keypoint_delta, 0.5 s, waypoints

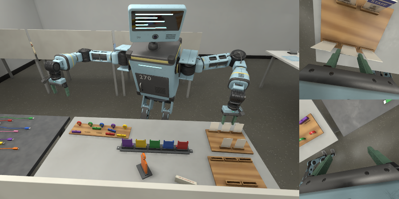R -649 618 1018, 0 100 0, -95 0 33, 110. L 528 715 808, 0 100 -4, -100 0 8, 53. Base. Camera 816, 0 55 83, 100 -1 0

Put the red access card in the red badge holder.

L493475494505500499496500499
